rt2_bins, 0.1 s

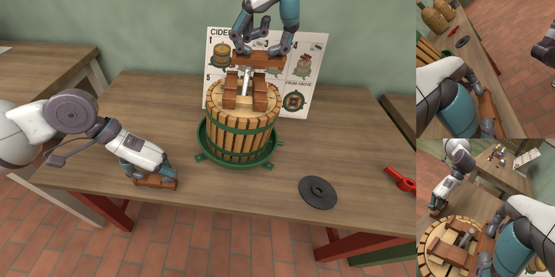R 670 -150 307, -8 2 -100, 22 98 0, 20, tips 24 30 134, 27 84 136, 9 56 79. L 507 131 43, 0 -2 -100, 20 98 -2, 31, tips 24 -23 134, 25 -93 136, 9 -55 93. Base. Camera 254 -4 505, 64 -4 -76, -7 -100 0

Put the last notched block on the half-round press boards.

0 127 132 123 128 128 128 246 128 128 128 128 128 128 128 128 128 128 128 128 128 128 128 188 128 128 128 128 128 128 128 128 128 128 128 128
